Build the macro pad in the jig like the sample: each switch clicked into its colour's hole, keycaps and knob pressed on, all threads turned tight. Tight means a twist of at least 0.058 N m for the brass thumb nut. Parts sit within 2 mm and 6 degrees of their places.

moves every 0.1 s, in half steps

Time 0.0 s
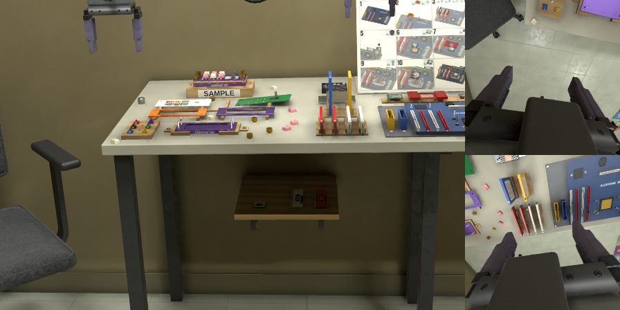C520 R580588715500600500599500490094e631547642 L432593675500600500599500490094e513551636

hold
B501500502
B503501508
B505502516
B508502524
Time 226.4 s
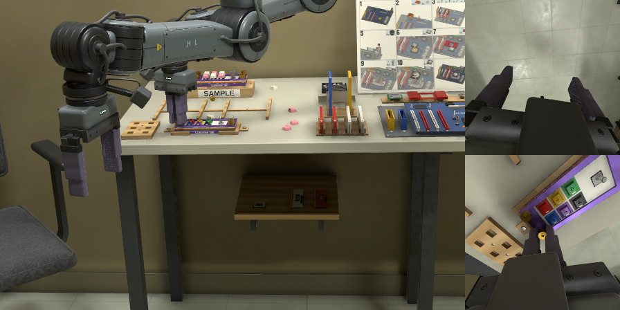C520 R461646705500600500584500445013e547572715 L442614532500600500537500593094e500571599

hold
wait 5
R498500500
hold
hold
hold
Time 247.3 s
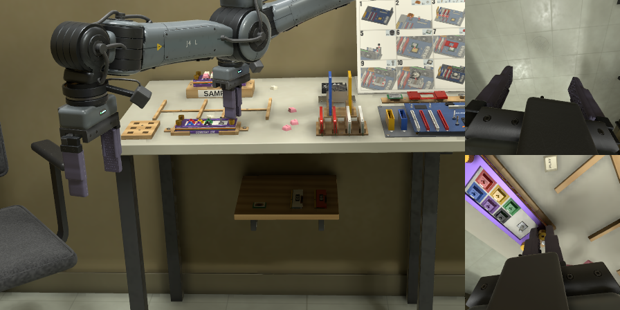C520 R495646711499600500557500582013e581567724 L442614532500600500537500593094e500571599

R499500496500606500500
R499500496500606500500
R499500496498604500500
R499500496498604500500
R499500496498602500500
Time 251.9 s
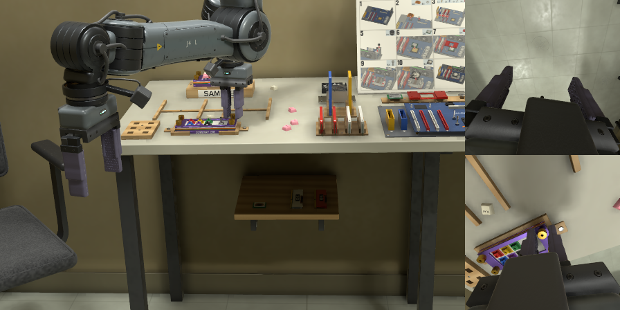C520 R495646711499600500596501473021e536554772 L442614532500600500537500593094e500571599

R500500500500402500500
R500500500500420500500
R498500500500456500500
R500500500500486500500
hold
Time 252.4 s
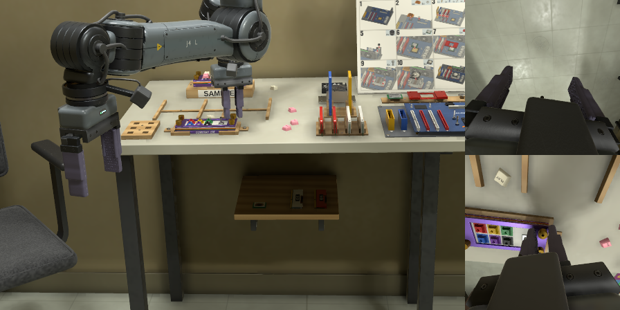C520 R495646711499600500598501521021e530551774 L442614532500600500537500593094e500571599

R500500500
R498500500500502500486
hold
R500500500500508500500
R500500500500530500500
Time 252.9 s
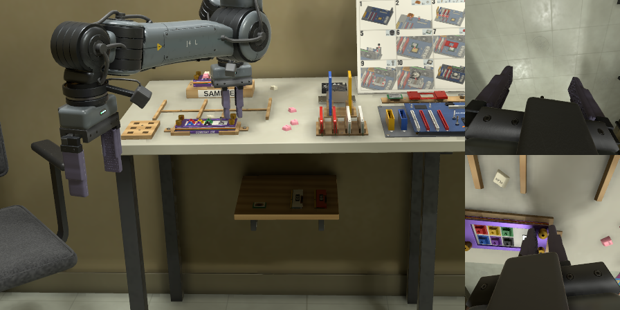C520 R495646711499600500599501515014e530551774 L442614532500600500537500593094e500571599

R500500500500556500500
R500500500500580500500
R500500500500598500500e544524484
R502500498498604500500
R502500498498606500500
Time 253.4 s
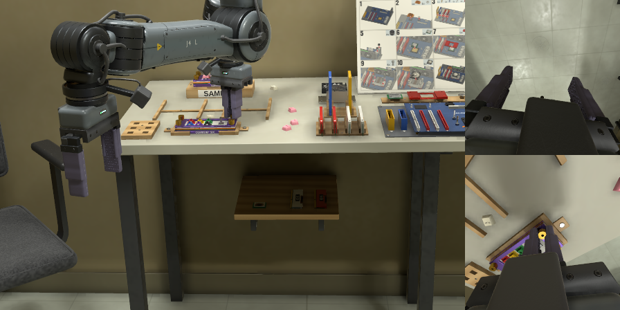C520 R494646711499600500576500435013e539556771 L442614532500600500537500593094e500571599

R502500500500606500500
R502500500500604500500
R502500500500604498500e551524466
R502500498498606498500
R502500498500606500500
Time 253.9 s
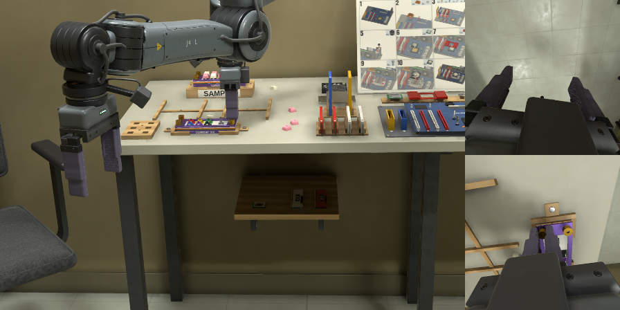C520 R494646711500600500494500400013e552562762 L442614532500600500537500593094e500571599

R502500498500606500500e554522453
R502500498498606500500
R501500496498606500500
R501500496498604500500
R501500496498604500500
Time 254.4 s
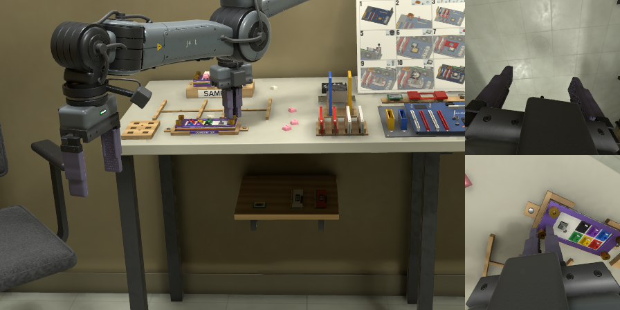C520 R495646711499600500407499462013e566566749 L442614532500600500537500593094e500571599

R501500496498606500500
R501500496498606498500
R499500496498606498500
R499500496498606500500
R499500496500604500500
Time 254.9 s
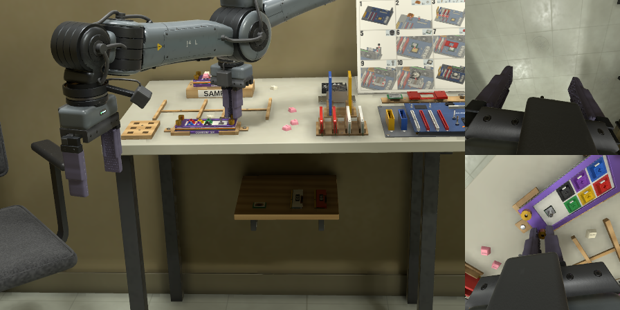C520 R495646711500600500420500560013e576567737 L442614532500600500537500593094e500571599

R499500496500604500500
R497500496498606500500
R497500496498606500500
R497498496498606500500
R497498496498606500500
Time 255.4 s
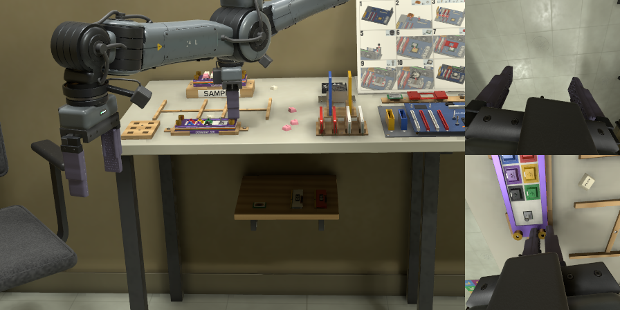C520 R495646711500600500499500600013e580567729 L442614532500600500537500593094e500571599

R497498496500604500500
R498498498500604500500
R498498500500604500500
R498500498500604502500
R498500498500604502500
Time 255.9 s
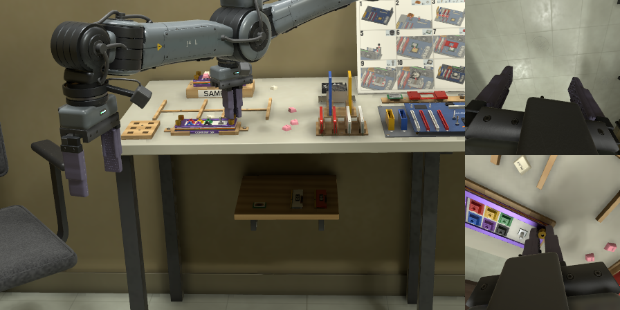C520 R495646711500600500590500544013e580567720 L442614532500600500537500593094e500571599

R500498500500606500500
R500498500500606500500
R500500500500602500500
R500500500500590500500
R500498500500574500500
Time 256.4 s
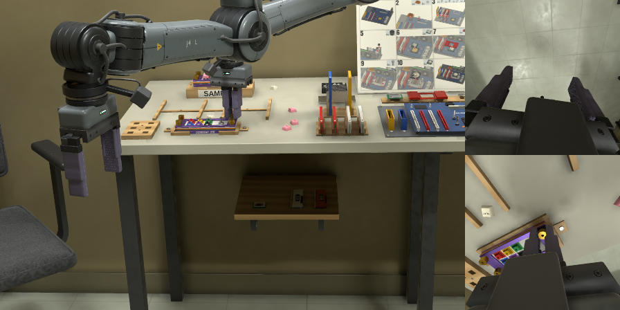C520 R495646711499600500588501453013e576567706 L442614532500600500537500593094e500571599

R500498500500542500500
hold
R502500500500500500500
hold
R502500500500498500510
R502500500500496500508
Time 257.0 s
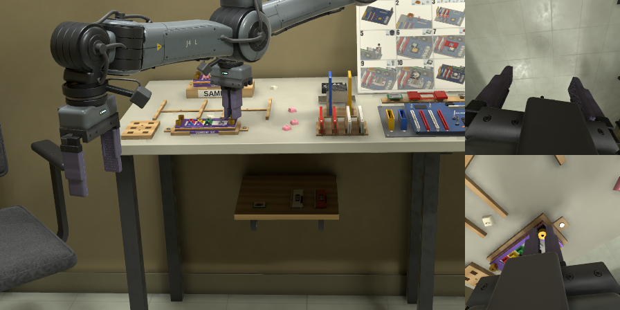C520 R495646711499600500582501443013e574566702 L442614532500600500537500593094e500571599

R502500500500492500500
R502500500500468500500
R500498500500440500500
R498498502500414500500
R498500502500398500500
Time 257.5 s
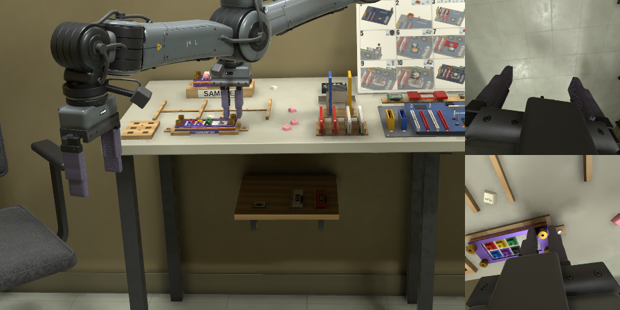C520 R495646711499600501600501493021e577567711 L442614532500600500537500593094e500571599

R500500500500390500500
R500500498500388500500
R500500500500388500500
R500500500500388500500
R500500500500390498500
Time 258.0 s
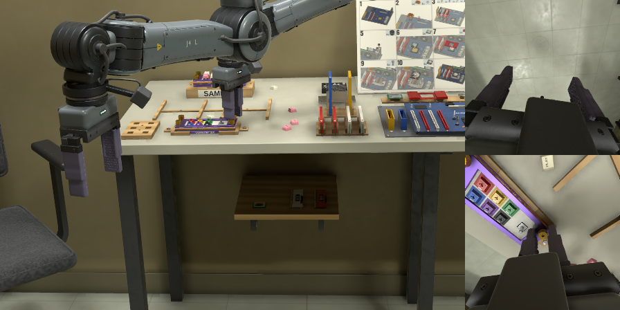C520 R495646711499600501552500585021e580567724 L442614532500600500537500593094e500571599

R500500498500390498500
R498498500498390500500
R500500500498390500500
R502500500500388500500
R500500498500388500500
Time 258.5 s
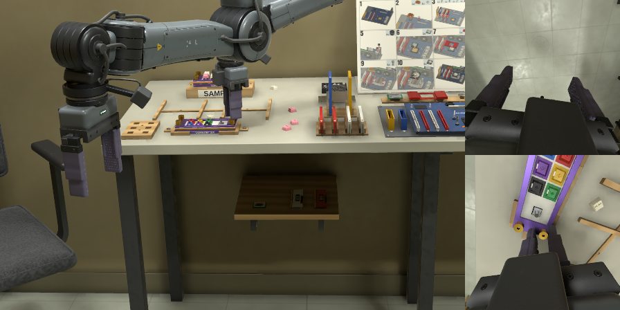C520 R495646711500600500459500591021e579567732 L442614532500600500537500593094e500571599

R498500500500390500500
R500500500500390500500
R500500500500388500500
R500500498500388500500
R500500500500390498500
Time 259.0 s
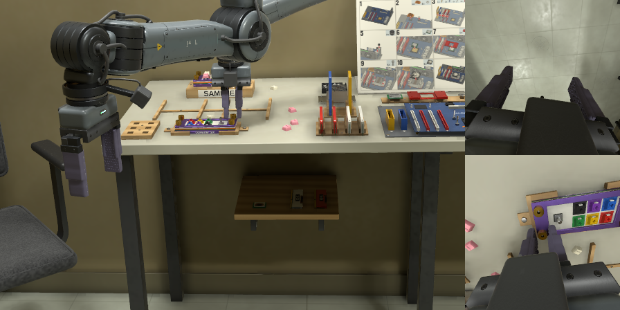C520 R495646711499600500400499495021e573567742 L442614532500600500537500593094e500571599

R500500500500388498500
R500500498500388500500
R500500500500390500500
R500500500500390500500
R500500500500388500500e444482549
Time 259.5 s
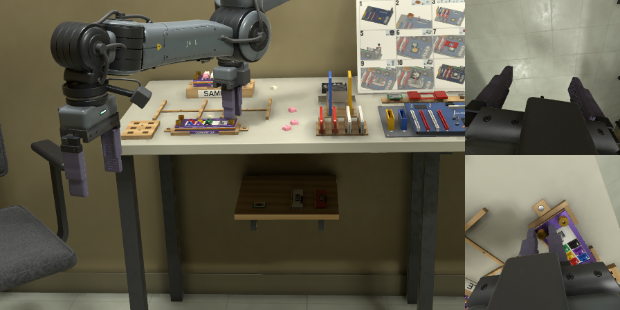C520 R495646711499600500448500415021e558565757 L442614532500600500537500593094e500571599

R500502500500388498500
R502502500500390498500
R500500500500390500500
R500498500500388500500e453478531
R500500500500388500500
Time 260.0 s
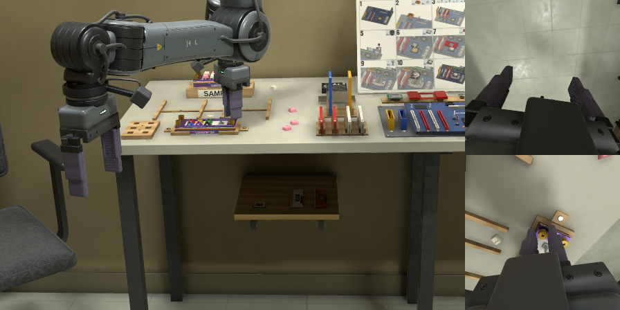C520 R495646711499600500560501420021e544558768 L442614532500600500537500593094e500571599

R500500498500388500500
R498500500500388500500
R500500500500392500500
R500500500500404500500e465480510
R500500500500422498500
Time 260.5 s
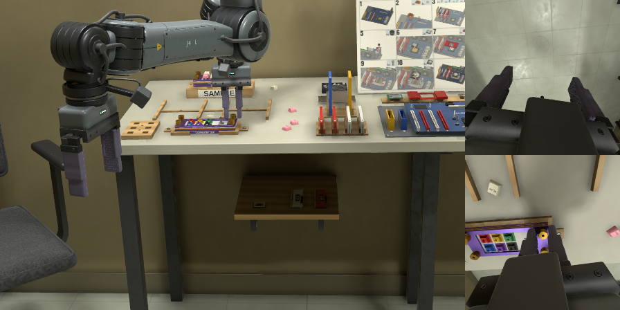C520 R495646711499600500600501500021e531552774 L442614532500600500537500593094e500571599

R500500500500454498500
hold
hold
R502500498
hold
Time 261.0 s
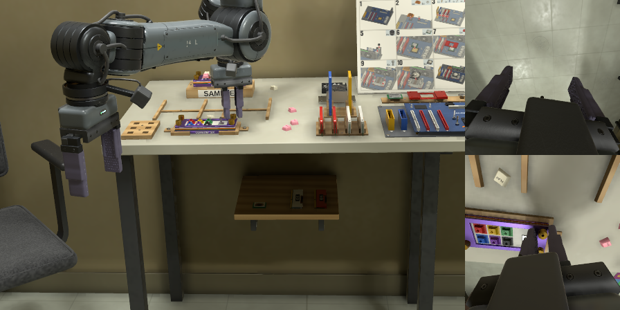C520 R495646711500600500598500521021e529550774 L442614532500600500537500593094e500571599

hold
R500500500500502500486
R500500500500508500500
R500500500500530500500
R500500500500554500500
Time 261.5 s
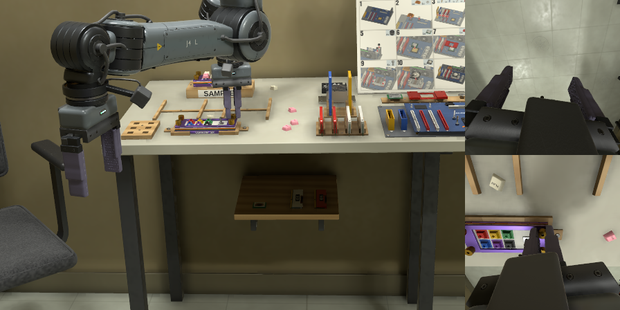C520 R495646711500600500600500504013e530551774 L442614532500600500537500593094e500571599

R500500500500580500500
R500500500500592500500e542522486
R500500500500574500500
R500500500500550500500
R500500500500536500500
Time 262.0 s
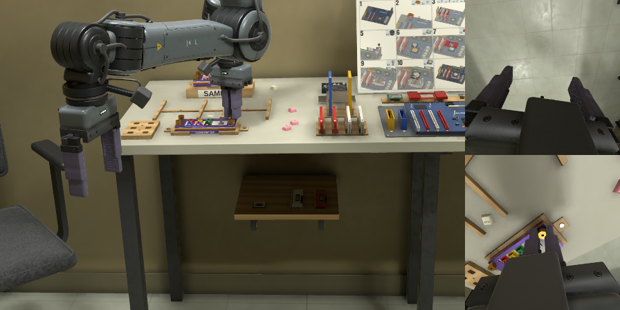C520 R495646711500600500581500442013e538556771 L442614532500600500537500593094e500571599

R500500500500534500500
R502500500500534500500
R500500500500486500500
hold
hold
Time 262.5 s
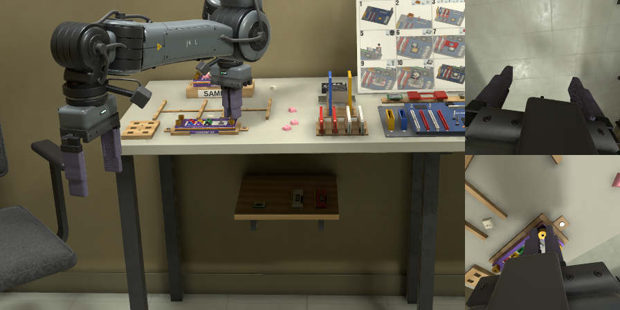C520 R495646711500600500579500439013e539556771 L442614532500600500537500593094e500571599

hold
hold
R500500500500526500500
R500500500500556500500
R500500500500580500500
R500500500500598500500e546524471
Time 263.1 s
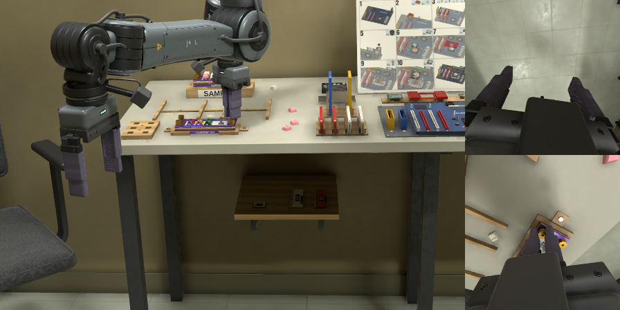C520 R494646711500600500550500414013e543558768 L442614532500600500537500593094e500571599

R500500498500604500500
R502500498500604500500
R502500498500604500500e554520460
R502500498498606500500
R502500498498606500500
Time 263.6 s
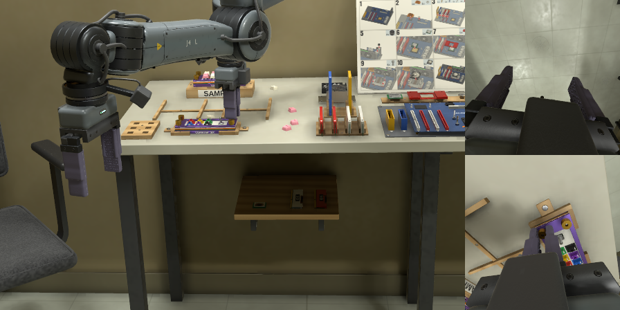C520 R494646711499600500453500412013e557564758 L442614532500600500537500593094e500571599

R500500498500604500500
R500500498500604500500
R500500498498606500500
R500500498498604500500
R500500498498604500500
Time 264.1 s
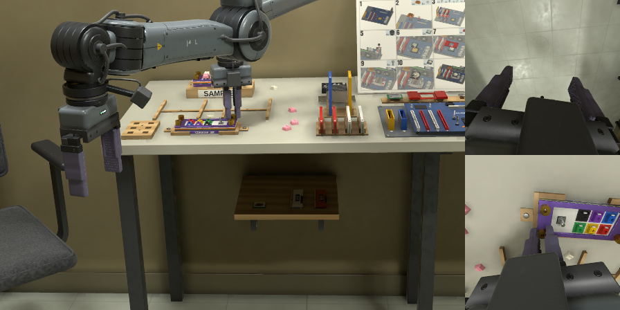C520 R495646711499600500400499493013e570567744 L442614532500600500537500593094e500571599

R499500496498606500500
R500500498500606500500
R500500498500604500500
R497500496498604500500
R497500496498604500500
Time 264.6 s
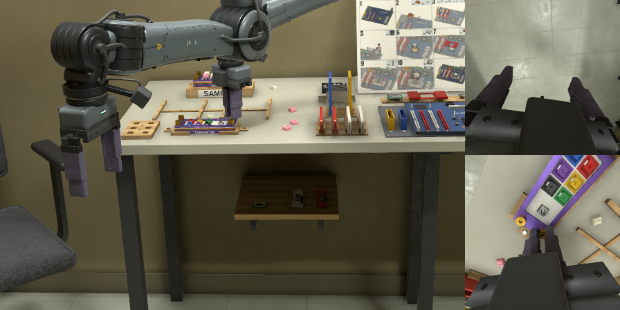C520 R495646711500600500442500582013e578567734 L442614532500600500537500593094e500571599

R498500498498604500500
R498500498498604500500
R498500498500606500500
R498500498500606500500
R498500498500604500500
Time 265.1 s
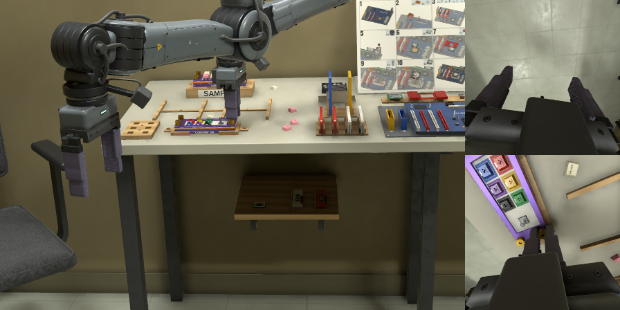C520 R495647711500600500540500592013e580567726 L442614532500600500537500593094e500571599

R498498498500604500500
R498498498500600500500
R500500502500482500500
hold
hold
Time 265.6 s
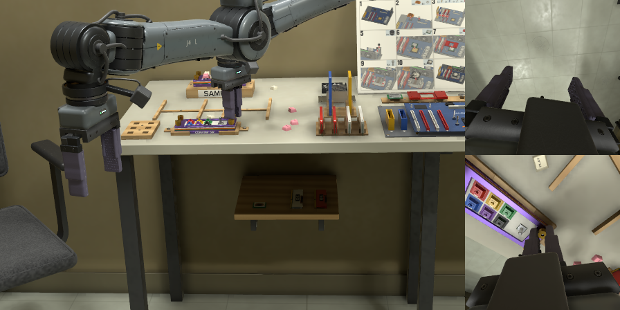C520 R495646711500600500568500574013e580567723 L442614532500600500537500593094e500571599

hold
hold
R500500498500520500500
R500500498500544500500
R500500500500564500500
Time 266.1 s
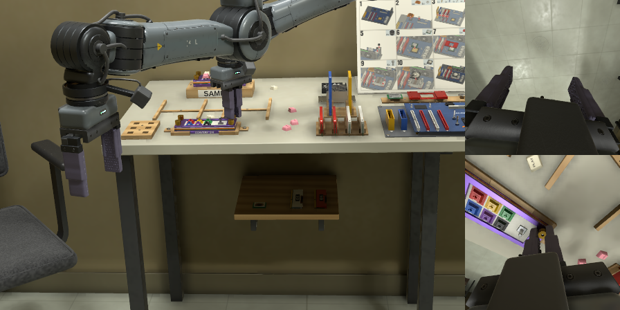C520 R495647711500600500575500566013e580567722 L442614532500600500537500593094e500571599

R500500500500576500500
R500500502500572500500
R500500502500558500500
R502500502500534500500
R502500500
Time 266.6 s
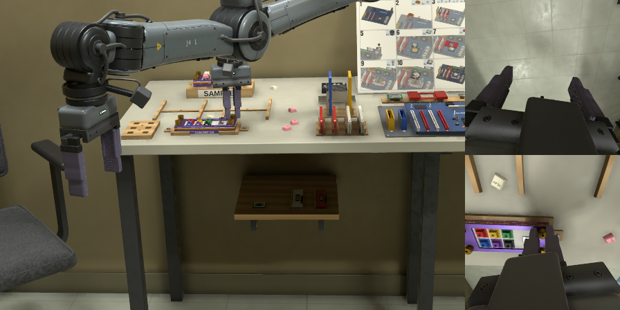C520 R494646711500600500599500512013e578567715 L442614532500600500537500593094e500571599

hold
hold
R502500500502500500510
R502500500502500500507
hold
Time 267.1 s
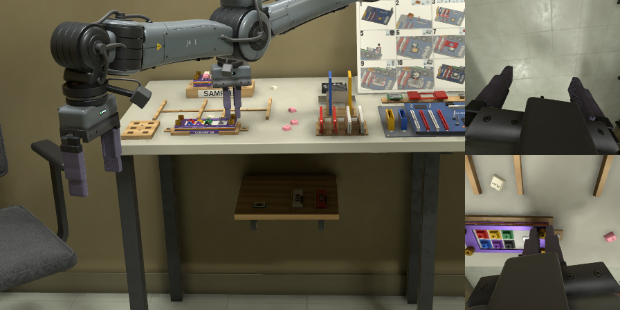C520 R495646711500600500599500510013e578567716 L442614532500600500537500593094e500571599

hold
hold
hold
hold
hold
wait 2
